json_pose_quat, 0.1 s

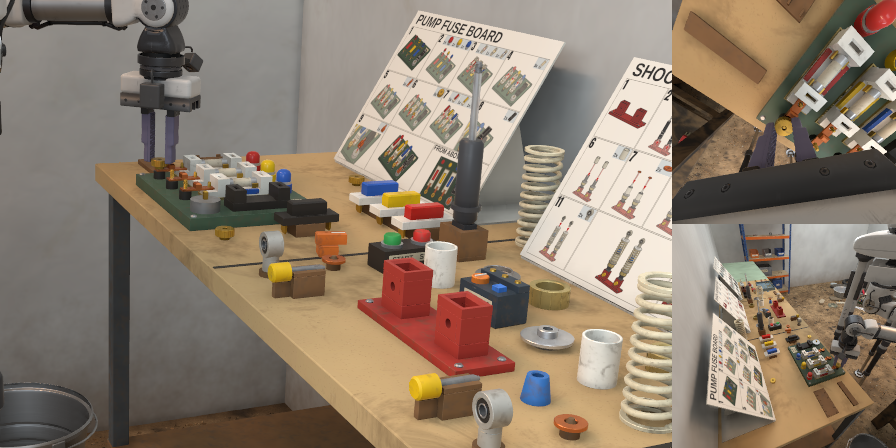R 599 -41 826, 0 0 -100, 28 -96 0, 22. Base. Camera -728 -1085 1208, 84 46 -28, 50 -87 6
{"arm": {"position": [0.599, -0.041, 0.826], "rotation": [0.001, 0.990, 0.142, -0.002], "gripper": 0.022}, "base": [0.000, 0.000, 0.000]}

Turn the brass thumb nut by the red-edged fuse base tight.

{"arm": {"position": [0.598, -0.041, 0.826], "rotation": [0.001, 0.998, 0.064, -0.002], "gripper": 0.000}}
